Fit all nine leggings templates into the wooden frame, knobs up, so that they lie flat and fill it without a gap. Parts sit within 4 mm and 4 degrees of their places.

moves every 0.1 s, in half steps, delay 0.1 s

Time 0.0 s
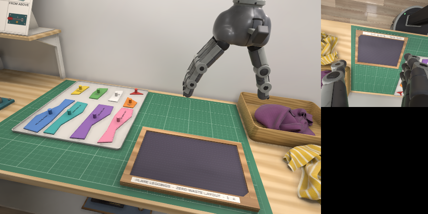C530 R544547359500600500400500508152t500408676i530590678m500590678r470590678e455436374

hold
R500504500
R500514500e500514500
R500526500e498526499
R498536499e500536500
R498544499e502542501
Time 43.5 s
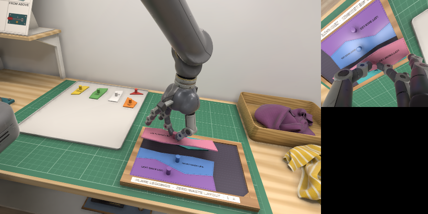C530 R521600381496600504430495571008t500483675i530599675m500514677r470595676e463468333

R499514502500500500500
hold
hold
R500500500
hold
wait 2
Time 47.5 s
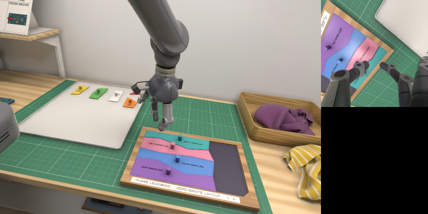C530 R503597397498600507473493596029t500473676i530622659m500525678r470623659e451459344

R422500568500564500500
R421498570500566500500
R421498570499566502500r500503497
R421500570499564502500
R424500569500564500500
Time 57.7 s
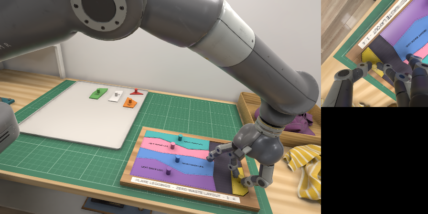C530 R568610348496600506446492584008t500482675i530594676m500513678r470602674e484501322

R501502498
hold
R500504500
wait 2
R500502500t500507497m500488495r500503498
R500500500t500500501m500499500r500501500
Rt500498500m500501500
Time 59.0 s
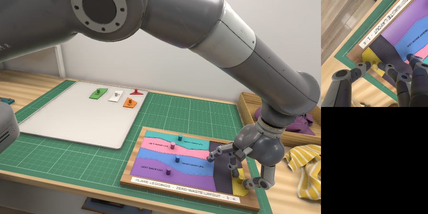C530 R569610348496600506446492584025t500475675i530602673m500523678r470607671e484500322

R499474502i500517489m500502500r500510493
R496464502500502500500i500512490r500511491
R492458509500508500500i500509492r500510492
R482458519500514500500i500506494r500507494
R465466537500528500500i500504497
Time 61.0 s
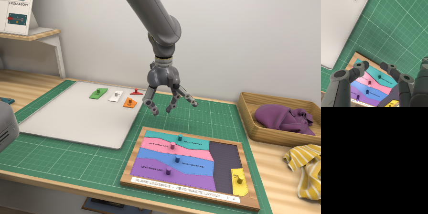C530 R506597417506600501597494525029t500473676i530624657m500525678r470625657e445463369

R422500583500566500500
R421498584502566501500
R423500585502566501500
R421500584500566500500e455514552
R422500583500566500500e454518551
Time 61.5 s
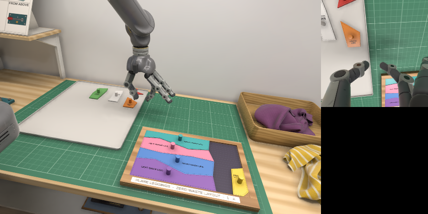C530 R485597441506600498592494461029t500473676i530624657m500525678r470625657e431465385

R422500583500566500500e450520553
R421500584500566500500
R424500584502566501500
R427502579502562501500
R433504571500556500500
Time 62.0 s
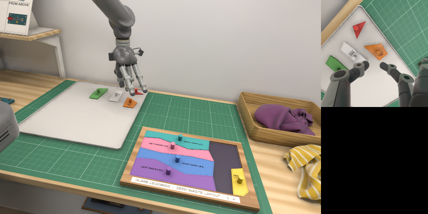C530 R464597464503600495550494414029t500473676i530624657m500525678r470625657e417472399

R447510556500542500500
R463518540503530499500
R481524521503518499500
R493528507
R498526503
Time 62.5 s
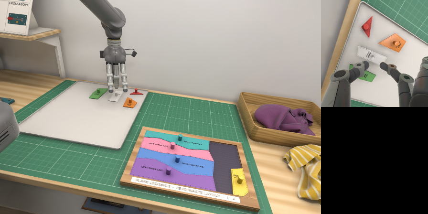C530 R455602474502600495526494404029t500473676i530624657m500525678r470625657e411478407

R500518500500500500500
R500508500
R500502500
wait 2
R500506500
R500516500
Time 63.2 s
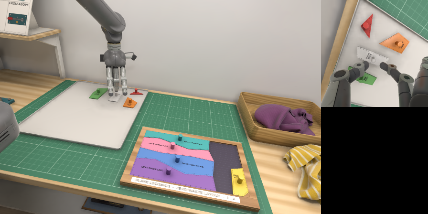C530 R455605474502600495526494404029t500473676i530624657m500525678r470625657e412480408

R500526500
R500530500t500504500m500496500
R500526500t500505500
R500518500t500505500m500496500
R503510499502500501500t500505500m500496500
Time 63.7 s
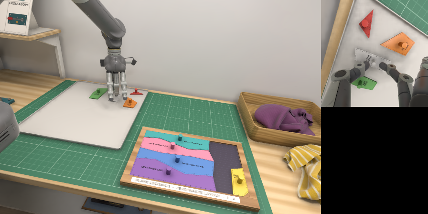C530 R454611474502600494527494404022t500476676i530624657m500522678r470625657e412483410

R501506498t500505500m500496500
Rt500505500m500496500
R500500500t500505500m500496500
Rt500505500m500496500
Rt500503499m500495498r500499500
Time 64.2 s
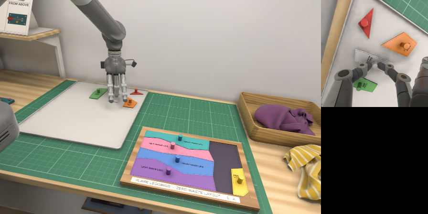C530 R455613474501600495527495404012t500482676i530624657m500518678r470625657e413484410

Rt500508496i500497503m500487494r500495504
Rt500513494i500493506m500479490r500493506
Rt500514493i500491507m500478490r500492506
Rt500514494i500490508r500492506
R500498500i500493505r500492506
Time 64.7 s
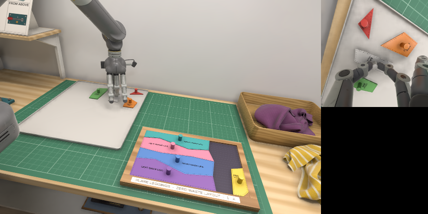C530 R455613474501600495527495404008t500484675i530613667m500516677r470615664e413484410

R500492500t500513495i500496502m500478491r500492505
R501482498i500498502r500492505
R506470494500496500500i500495503r500492505
R515460488500488500500i500493504r500492505
R532456474500476500500r500492505
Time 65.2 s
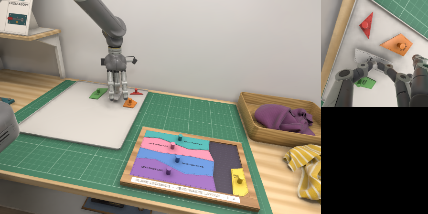C530 R456606473502600495531495405008t500484675i530605671m500515677r470604672e413480407

R549456460500464500500r500492504
R565462447500452500500i500496502e545464455
R576472438497442501500
R584484433497438501500i500496502r500497501
R584494434500436500500
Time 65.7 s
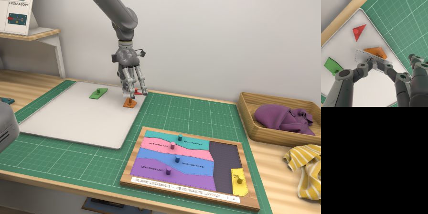C530 R475598458504600496572495430008t500484675i530599675m500515677r470596676e425471395

R585498432500436500500
R585498432500438500500i500498501
R585500432500438500500
R582500432500436500500
R583500431500436500500
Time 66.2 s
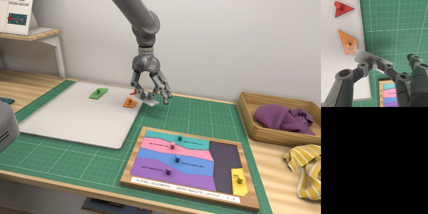C530 R498597438505600499599495486008t500484675i530597676m500515677r470594676e440468382

R585500432500438500500
R585500432500438500500
R585500432500436500500e561512442
R585498432500436500500
R583498431500436500500
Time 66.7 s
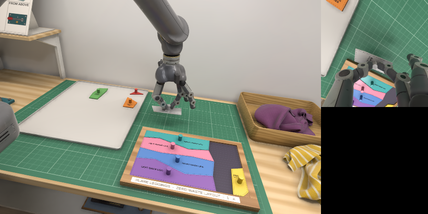C530 R522597419504600503589495546008t500484675i530597676m500515677r470594676e456471367

R582500432500436500500
R585500432500436500500
R585500432500436500500
R585500432501436498500
R585500432501438498500
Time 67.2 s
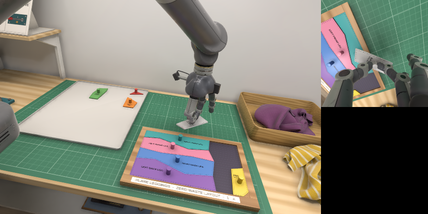C530 R545597400502600505545495589008t500484675i530597676m500515677r470594676e470479352

R583500431498438499500
R582500432498436499500
R579500437501440498500
R569500445501450498500
R554502457500460500500
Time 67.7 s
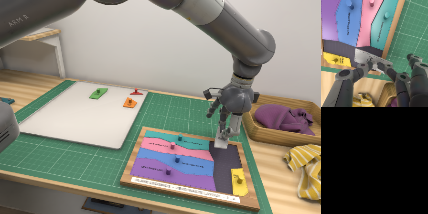C530 R567597381499600506489494599008t500484675i530597676m500515677r470594676e481495342

R534504475498472499500
R517508485499484497500
R506514494
R504518498
R502518501
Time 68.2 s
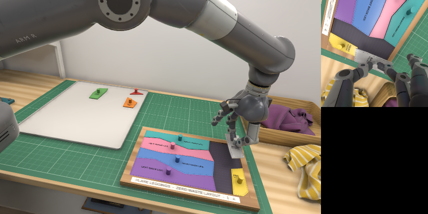C530 R572601377499600505475495597008t500484675i530597676m500515677r470594676e484501341

R499512502
R497506501500498500500
R500502500
hold
hold
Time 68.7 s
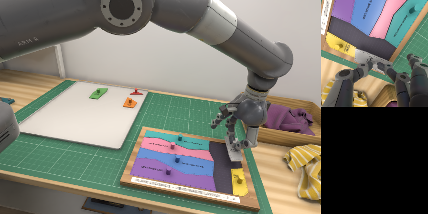C530 R572602377499600505474495596008t500484675i530597676m500515677r470594676e485502342

hold
R499508497502498501500
R501518496
R502524497502498504500
R501526498
R500522500502498501500
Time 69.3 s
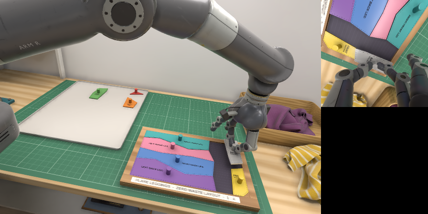C530 R572607377497600507473493596008t500484675i530597676m500515677r470594676e486507341

R500518500
R504510501
R506506502
R506502502
R506502502
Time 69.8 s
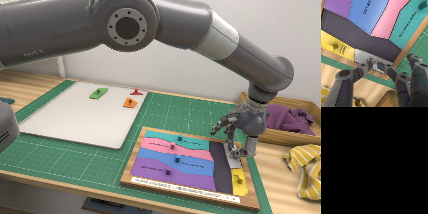C530 R573610377496600507472492596008t500484675i530597676m500515677r470594676e487510342

hold
R502502501
R502504501
hold
hold
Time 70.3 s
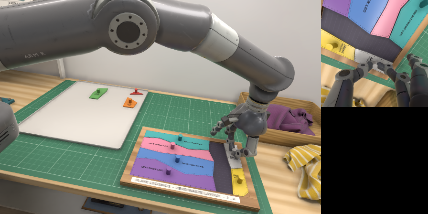C530 R574610377496600507472492596008t500484675i530597676m500515677r470594676e487511342

R500502500t500507498m500489496
R500500500t500500499m500499500
Rt500498500m500501500
R500500500t500497500m500502500
R500498500t500496500m500503500
R500496500t500492500i500508496m500507500r500509496
R500492500t500491500i500516490m500507500r500519489
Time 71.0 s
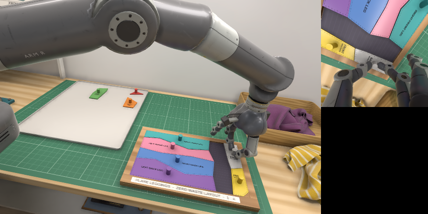C530 R574610377496600507472492596015t500480675i530597676m500519678r470594676e487510342

R500484500t500494500i500516490m500505500r500520489
R500472500i500516489r500519488
R497464501i500513490r500513491
R487460508500504500500i500511492r500508493e490468493
R476460518500508500500r500505496e485456494
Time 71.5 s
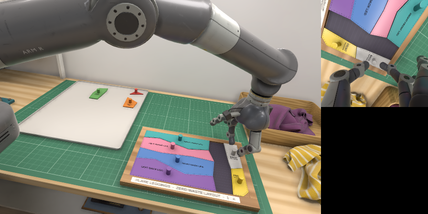C530 R573603377497600507473492596028t500473675i530619661m500525678r470621660e486505341

R454466532498514499500i500504497r500504496e476440500
R434474547498520499500e467428506
R415484561500526500500
R402494569499530502500
R396500572499530502500r500505496
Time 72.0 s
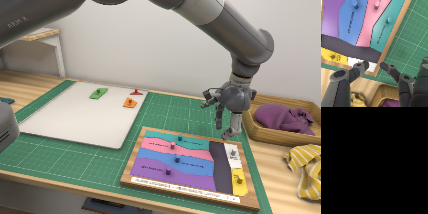C530 R556597390499600507491493599028t500473675i530625657m500525678r470622660e476485344

R395500574500532500500
R394498571500532500500r500503497
R395498574501532503500
R395500574501532503500
R396500572500532500500
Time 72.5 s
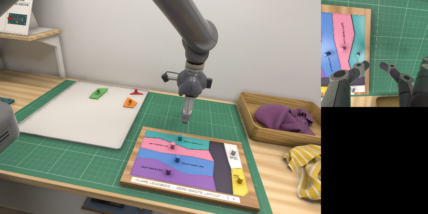C530 R527597411501600507523493597028t500473675i530625657m500525678r470625656e462471355

R395498574500532500500
R393498575499532502500e453478545
R396500572499532502500
R396500572500532500500
R395500574500530500500
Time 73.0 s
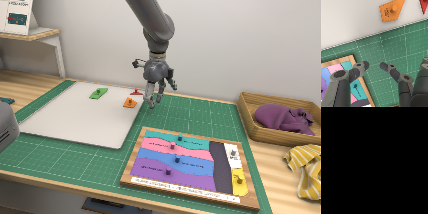C530 R498597431503600506552494585028t500473675i530625657m500525678r470625656e447465369

R395500574499530502500
R396500575499532502500
R396498575500532500500
R395498574500532500500
R396500572500532500500
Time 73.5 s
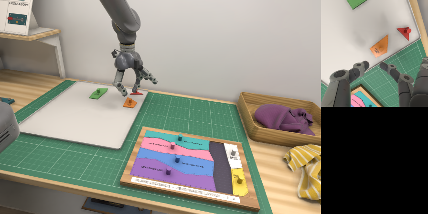C530 R469596453504600504576494565028t500473675i530625657m500525678r470625656e431464383

R396502572500532500500e453512545
R396500572500532500500
R401500568500530500500
R410502562500526500500
R430510549500520500500
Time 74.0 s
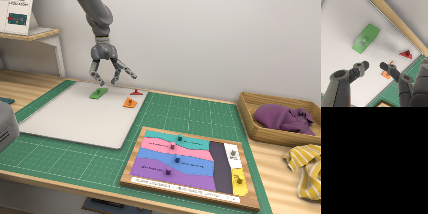C530 R440597472505600502592495539028t500473675i530625657m500525678r470625656e417468396

R452518535502514501500
R475524519502508501500
R490528508
R496524502
R498518499
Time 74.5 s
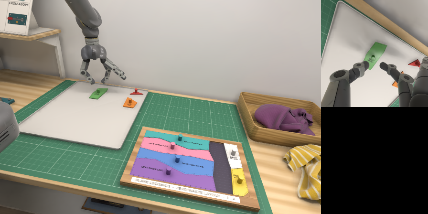C530 R431603479505600501595495530028t500473675i530625657m500525678r470625656e414473402

R500508500
hold
hold
hold
R500508500
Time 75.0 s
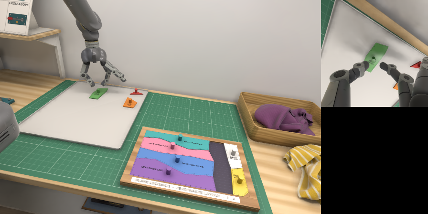C530 R431604479505600502595495530028t500473675i530625657m500525678r470625656e414474402

R500516500
R500526500
R500530500t500503500m500496500
R500526500
R500520500t500504500m500496500
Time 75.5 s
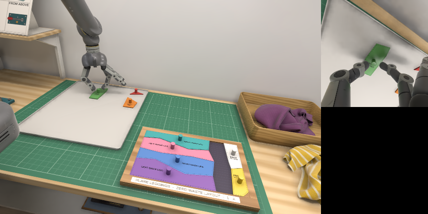C530 R431611479505600501595495530024t500475675i530625657m500522678r470625656e415477405

R500512500t500504500m500495500
R500506500
Rt500503500m500496500
Rt500503501m500495500
Rt500503500
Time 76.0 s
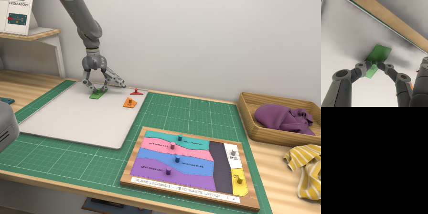C530 R431613479505600502595495530014t500479675i530625657m500517678r470625656e415478405

Rt500504500m500495500
Rt500502499m500496498r500499501
Rt500508497i500497503m500487494r500494505
Rt500513495i500493506m500479490r500493506
Rt500514494i500491508m500478490r500493506
R500498500t500514494i500492506r500492506
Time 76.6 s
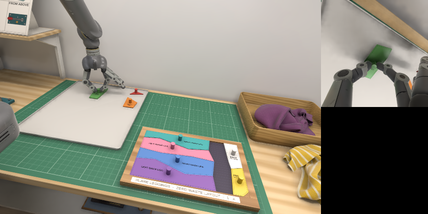C530 R431613479505600502595495530008t500482675i530619662m500513677r470619662e415478405

R500490500i500492506r500492506
R501482498i500493505r500492506
R507470493i500497502r500492505
R516462484r500492505
R534456468r500492505
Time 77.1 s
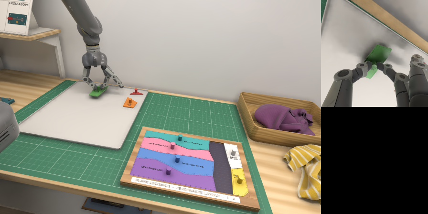C530 R433606478505600502595495530008t500482675i530606672m500513677r470607670e415474402

R552456448r500492505
R572462433
R584472419e539462442
R590484414
R592494410
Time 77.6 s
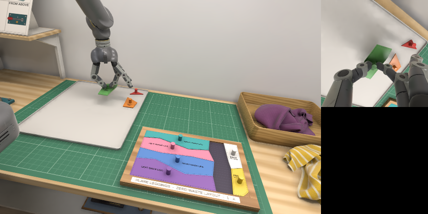C530 R453597458505600502595494530008t500482675i530605672m500513677r470599675e423463387

R591498412
R591498412
R591500412
R592500410498502499500
R591500412
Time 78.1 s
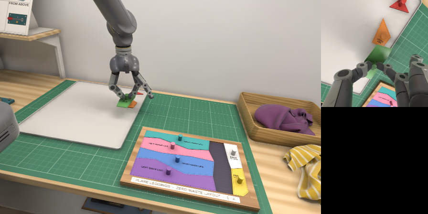C530 R478597433505600502595495530008t500482675i530605672m500513677r470599675e433459375

R590500414
R591500412
R592498410
R592498410e545506455
R591500412
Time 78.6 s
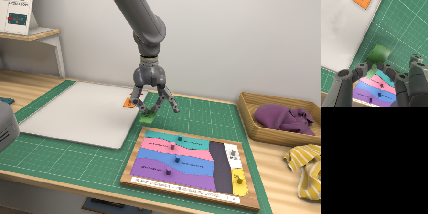C530 R503597408505600502595495530008t500482675i530605672m500513677r470599675e444460363

R591500412
R590500414
R589500411
R592500410
R591500412
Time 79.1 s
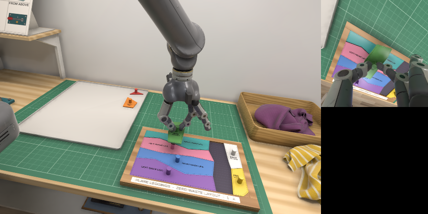C530 R529597383505600501595495530008t500482675i530605672m500513677r470599675e456464352

R590500414
R588500412
R586500416
R573500428
R558500443
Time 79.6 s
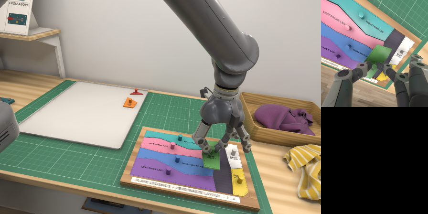C530 R552598359505600502595495530008t500482675i530605672m500513677r470599675e468474342

R537502463
R521506480
R509514494e510512490
R501520498
R500516500
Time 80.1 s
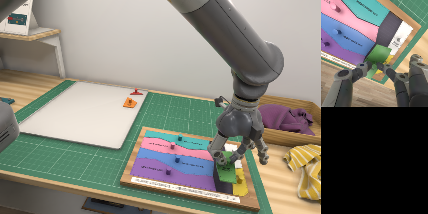C530 R558601354505600501595495530008t500482675i530605672m500513677r470599675e472479338

R499512502
hold
hold
R500500500
hold
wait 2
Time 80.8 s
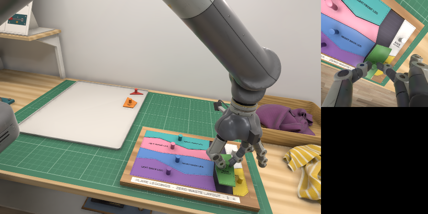C530 R558602354505600501595494529008t500482675i530605672m500513677r470599675e472479339

R498508499
R500518500
R500524500
R500526500
R500522500
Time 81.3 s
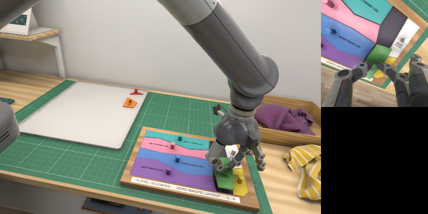C530 R558607354505600501595495529008t500482675i530605672m500513677r470599675e474482339

R500518500
R499512497
R501506496
R501504496
hold
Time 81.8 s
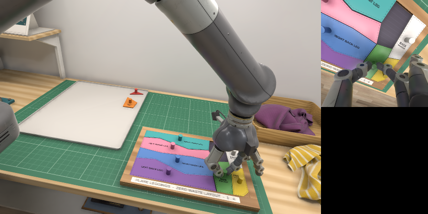C530 R558611353505600501595494529008t500482675i530605672m500513677r470599675e475484339

R498502499
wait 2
Rt500507498i500501499m500489496
R500500500t500500501i500501500m500499500
Rt500498500i500501500m500501500
R498500499t500497500m500502500
Rt500496499m500503499
